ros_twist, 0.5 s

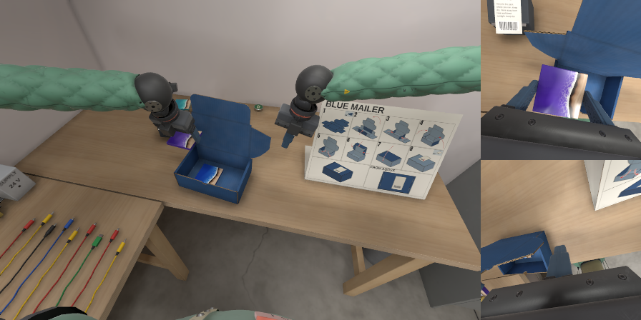R 626 -124 194, 4 16 -99, -31 -94 -17, 0. L 646 204 198, 33 -10 -94, -28 -96 0, 85. Base. Head 2 48. Camera 143 4 655, 66 2 -75, 3 -100 0

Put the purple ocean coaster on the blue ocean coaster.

right_twist: {linear: {x: 0.000, y: -0.002, z: 0.000}, angular: {x: 0.00, y: 0.00, z: 0.00}}
right_gripper: {position: 0.000}
left_twist: {linear: {x: -0.021, y: -0.115, z: -0.141}, angular: {x: -0.01, y: 0.00, z: -0.06}}
left_gripper: {position: 0.075}
cmd_vel: {linear: {x: 0.000, y: 0.000}, angular: {z: 0.000}}
head: {pan: 0.00, tilt: 0.00}
